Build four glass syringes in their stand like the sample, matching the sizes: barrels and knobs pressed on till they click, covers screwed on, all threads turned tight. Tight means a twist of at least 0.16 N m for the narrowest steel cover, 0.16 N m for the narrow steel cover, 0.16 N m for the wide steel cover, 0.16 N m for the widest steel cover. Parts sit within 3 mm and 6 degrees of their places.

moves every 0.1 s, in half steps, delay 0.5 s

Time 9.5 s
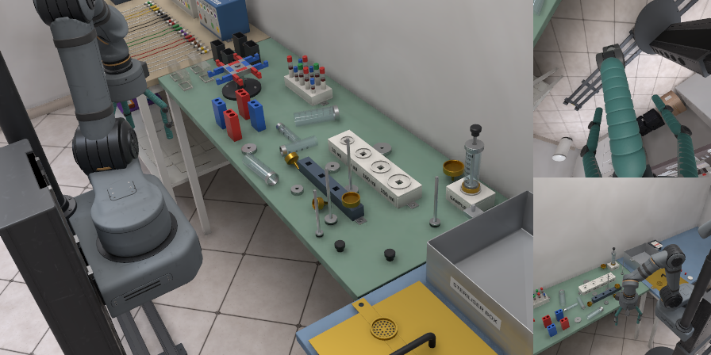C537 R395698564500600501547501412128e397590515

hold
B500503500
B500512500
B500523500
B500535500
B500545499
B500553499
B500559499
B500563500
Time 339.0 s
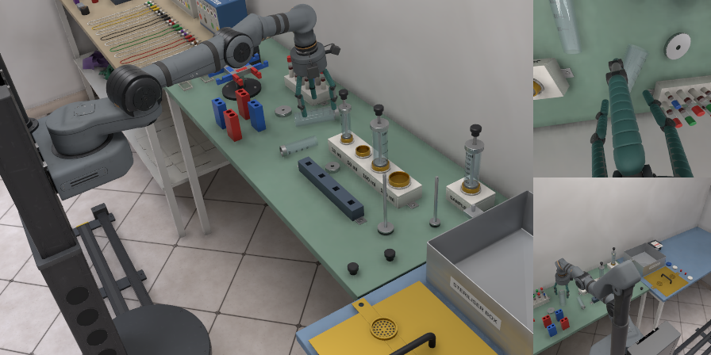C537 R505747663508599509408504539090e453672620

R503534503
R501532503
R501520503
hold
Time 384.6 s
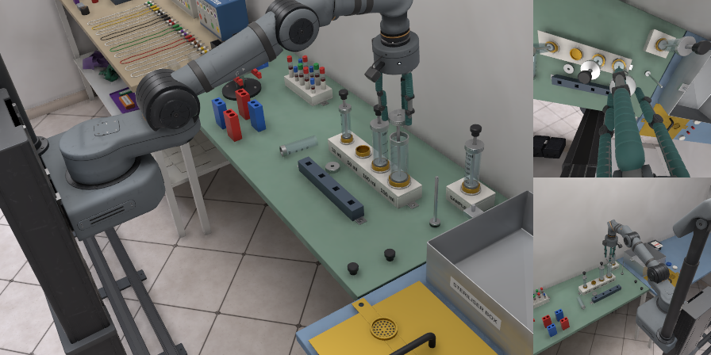C537 R552703569506600506600495496052e494626540

R494520498490500503500
R496520500
R498514499497500501500
R499512497
R501514498
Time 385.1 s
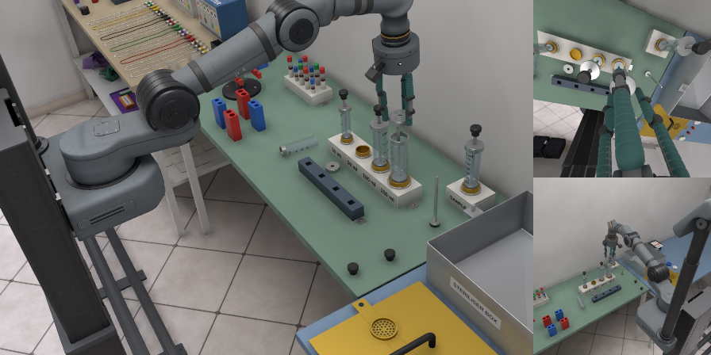C537 R552703569506600506600495496052e494626540

hold
hold
hold
hold
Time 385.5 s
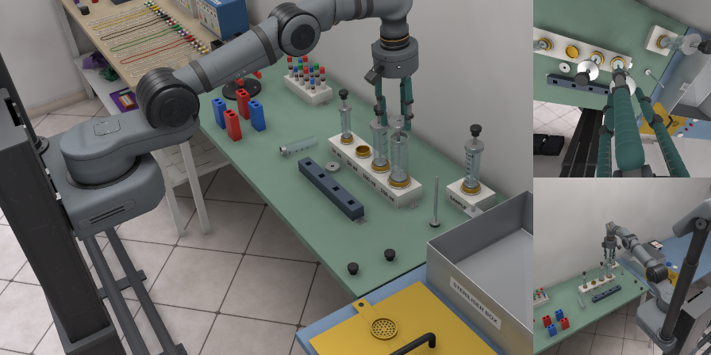C537 R551707569504600502600496496052e495631543

R500508500498454499500
R502516501496406500500
R502522501496388500500
R500524500496390500500
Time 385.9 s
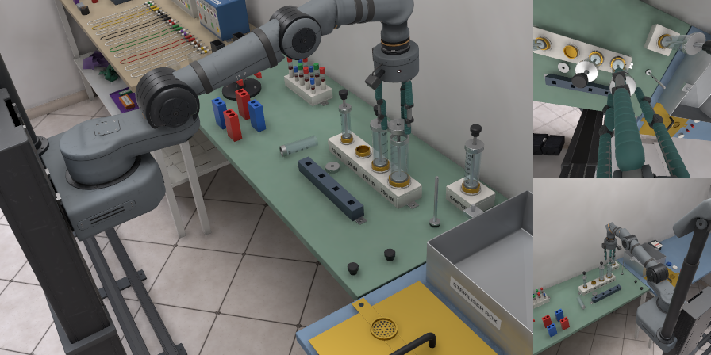C537 R551709569504600502600496496052e495632543

R498522499498390499500
R500516500498396499500
R500514500498434499500
R502514501500484500500
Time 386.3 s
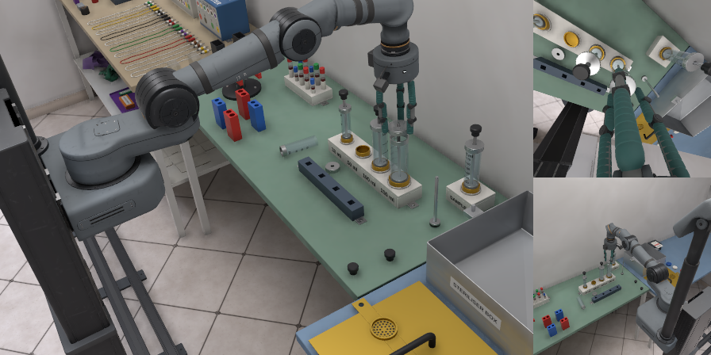C537 R552711569503600501592496540052e495636543

R502510501500542500500
R502510501502588501500
R502510501502608501500
R502510501502612501500e497500497
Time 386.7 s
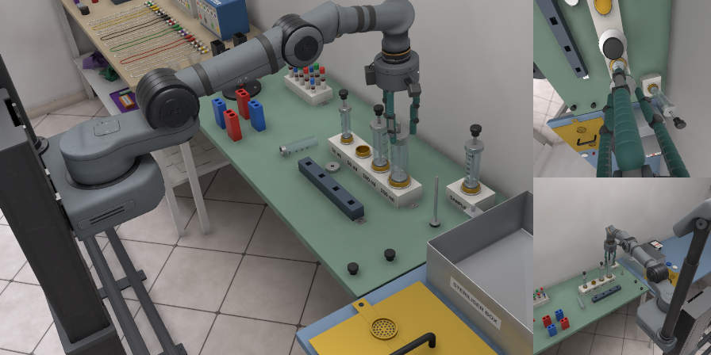C537 R551715569503600502544497590052e496637543

R501510503503612499500e503500497
R502510501504612500500
R504510501504612500500
R503510503504612501500
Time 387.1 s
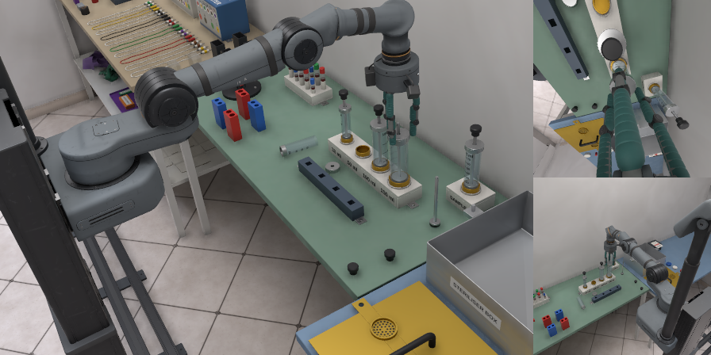C537 R551715568503600501562497578052e496638544

R503510503504612501500
R503510503504612500500
R503510503504612500500
R503510503506612500500
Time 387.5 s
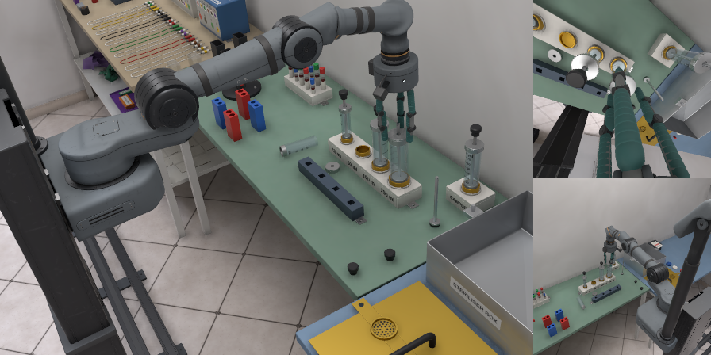C537 R551715568503600501600497508052e496637543

R503510503504614500500
R503508503504612500500e503498497
R503508503504612500500e503498499
R504508501506612500500
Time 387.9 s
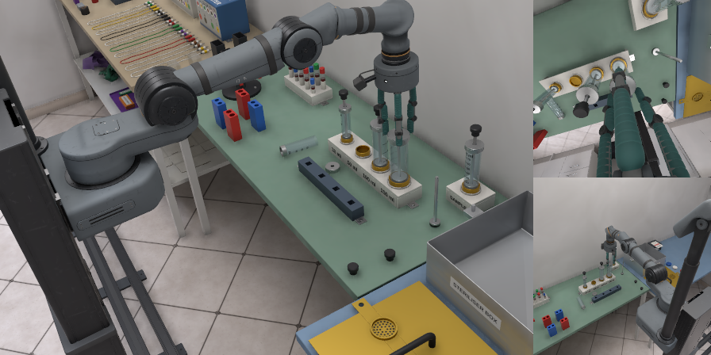C537 R551715568503600500566498425052e495638545

R503508503504612500500
R505508504503612499500
R505508504504612500500
R506508502504614500500
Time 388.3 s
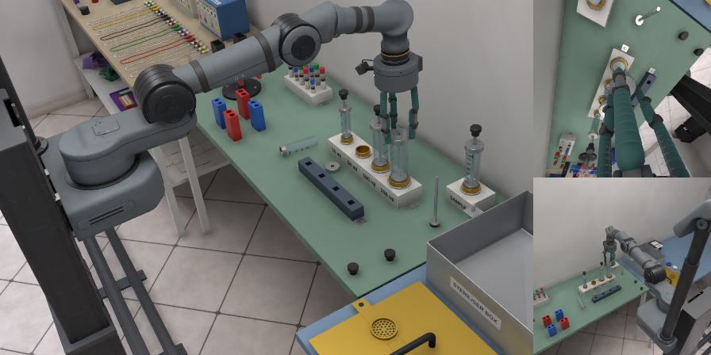C537 R551716568503600500500500400052e495637545

R506508502504612500500
R506508502504612500500
R504508501503614499500
R503508503503612499500e496528509
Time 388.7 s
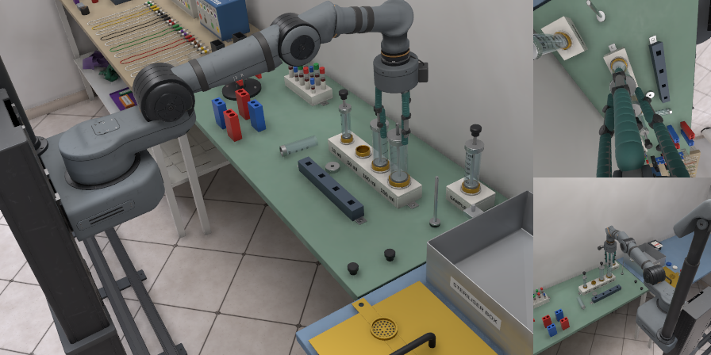C537 R551716568503600500427502432052e495637546

R504508501503612499500e498516506
R504508501503612499500
R504506501504612500500e499506502
R504506501504604500500
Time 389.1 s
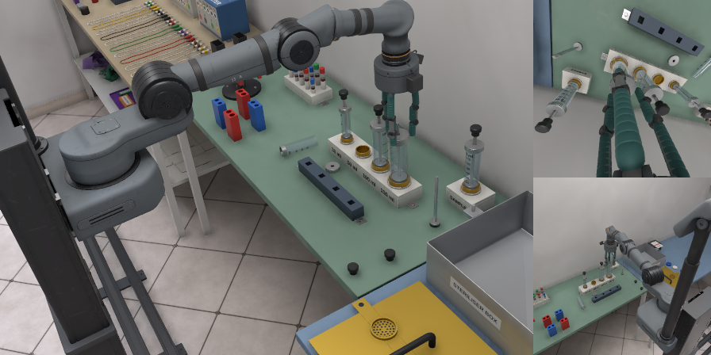C537 R551716568502600501400502508052e494640547

R503506503502566501500
R503506503500526500500
hold
hold
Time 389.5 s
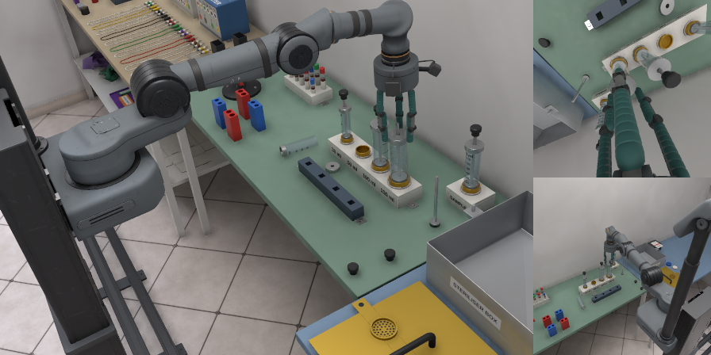C537 R551716568503600501438501578052e494643548

R503506503501500498510
hold
hold
R501500498500502500500
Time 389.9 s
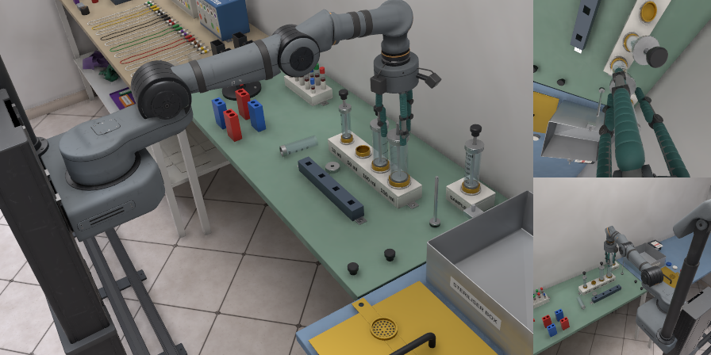C537 R551716568503600501482500598052e494644548

R500500500500494500500
R500498500498452499500
R500496500498408499500
R500496500498388499500
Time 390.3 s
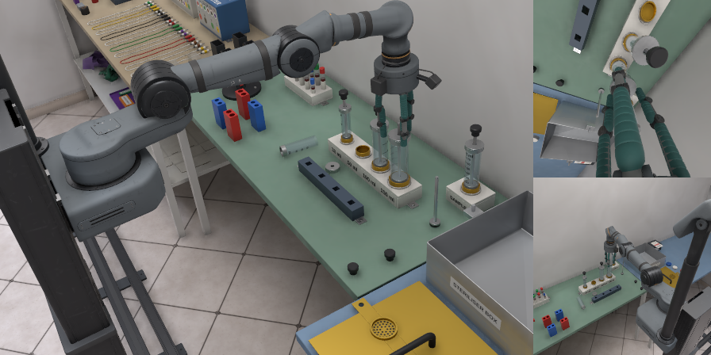C537 R551717569503600501482499598060e494645548

R500498500496382499500
R501500498496382499500
R500500500498384499500
R502498501498384499500
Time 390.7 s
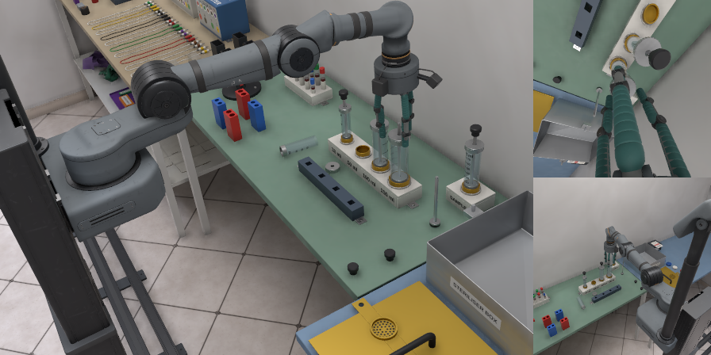C537 R552716569503600501468500595063e494644548

R500500500496384499500
R500500500496384499500
R500500500498384499500
R502500501498382499500
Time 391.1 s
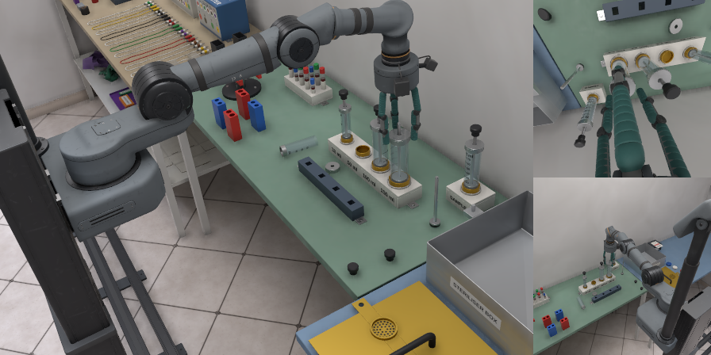C537 R551716569503600501407503538063e494638547

R501500498498384499500
R500500500496382499500
R500500500496382499500
R497500501496382500500
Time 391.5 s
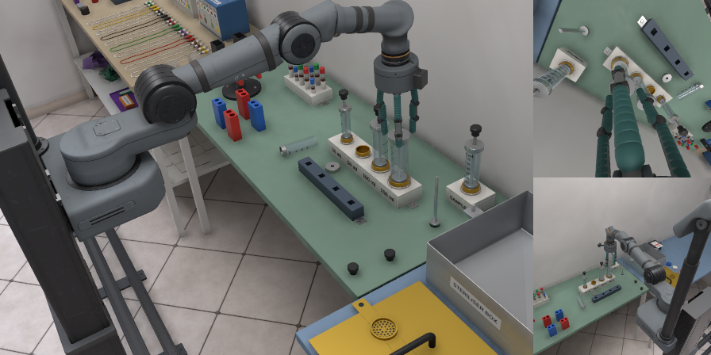C537 R551716569503600501417503444063e495636545

R501500498496384500500
R500500500498382499500
R500502500498384499500
R500500500496384499500
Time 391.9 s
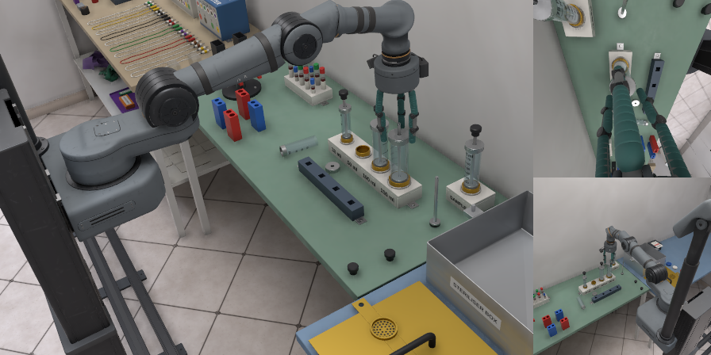C537 R552716568504600501480502402063e495635544

R500500500496382499500
R500500500496382499500
R499500497496384500500
R498500499496384500500
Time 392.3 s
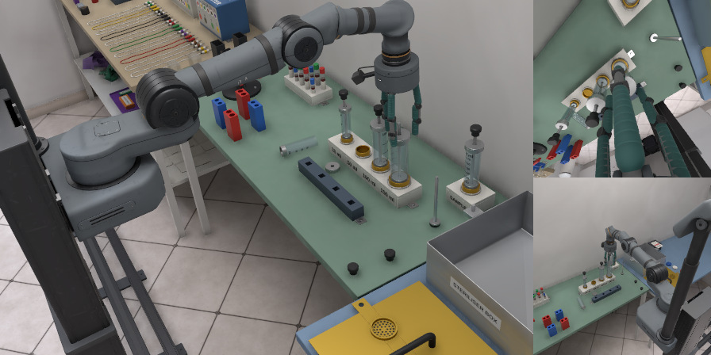C537 R552716569504600502571499429063e496637543

R499500502496384499500
R499500502496384499500
R501500498496392499500
R501500498498432499500
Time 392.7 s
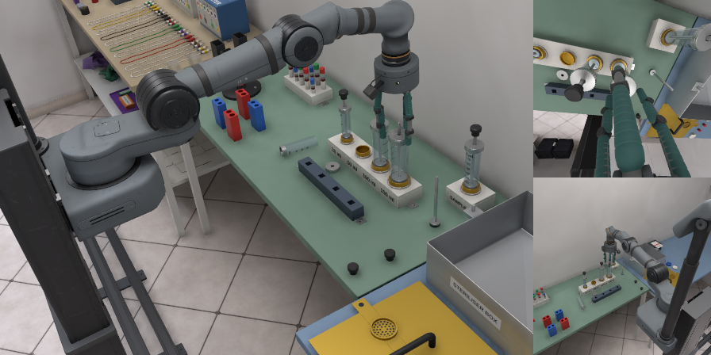C537 R552716569504600502600496499063e496637543

R500500500500474500500
hold
hold
R500500500500502500483
